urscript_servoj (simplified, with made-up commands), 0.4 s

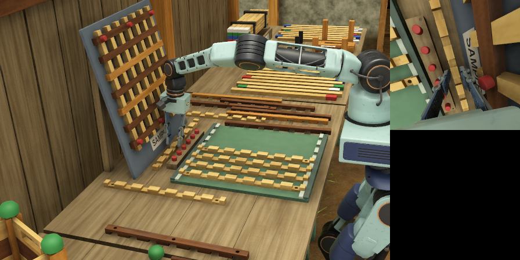R joints 161 -76 126 59 61 64 -120, 706 -46 38, 10 0 -100, 100 -1 10, 31. Torso joints 386. Base. Camera -4 1531 873, 33 -84 -42, -94 -34 -6
servoj([2.8100, -1.3302, 2.1975, 1.0240, 1.0586, 1.1179, -2.0920])
rq_move(198)
set_torso([0.386])
set_base([0.000, 0.000, 0.0000])

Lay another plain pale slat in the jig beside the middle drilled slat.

servoj([2.8164, -1.3514, 2.2049, 1.0110, 1.0670, 1.1033, -2.0901])
